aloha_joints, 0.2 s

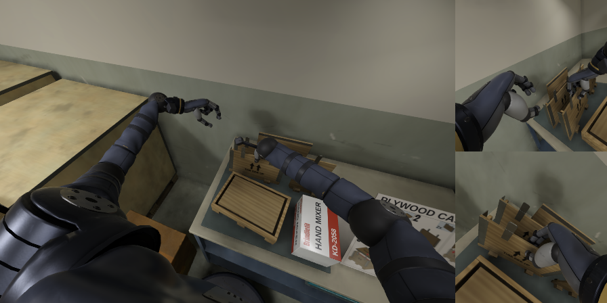R joints 65 -8 -89 56 35 -57 68, 605 162 139, -2 10 -99, 98 19 0, 2, tips 16 40 122, 23 57 124, 6 57 123, -10 41 57, -21 40 52. L joints 23 47 0 78 101 -63 -35, 593 374 287, 21 -56 -80, -83 33 -45, 32, tips 15 -23 124, 23 -70 125, 7 -70 125, -10 -41 66, -21 -39 60. Torso joints 794. Base. Camera 118 39 734, 58 33 -74, 49 -87 0
[0.399, 0.825, 0.000, 1.363, 1.758, -1.107, -0.614, 0.33, 0.015, -0.023, 0.124, 0.023, -0.070, 0.125, 0.007, -0.070, 0.125, -0.010, -0.041, 0.066, -0.021, -0.039, 0.060, 1.142, -0.132, -1.546, 0.979, 0.615, -0.995, 1.193, 0.02, 0.016, 0.040, 0.122, 0.023, 0.057, 0.124, 0.006, 0.057, 0.123, -0.010, 0.041, 0.057, -0.021, 0.040, 0.052, 0.794, 0.000, 0.000, 0.000]

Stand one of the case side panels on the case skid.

[0.403, 0.826, -0.003, 1.361, 1.757, -1.111, -0.619, 0.33, 0.016, -0.023, 0.125, 0.023, -0.071, 0.125, 0.007, -0.070, 0.125, -0.010, -0.041, 0.067, -0.022, -0.039, 0.060, 1.144, -0.129, -1.543, 0.984, 0.617, -0.999, 1.191, 0.00, 0.017, 0.050, 0.119, 0.022, 0.051, 0.122, 0.006, 0.055, 0.122, -0.011, 0.042, 0.056, -0.021, 0.041, 0.051, 0.794, 0.000, 0.000, -0.001]
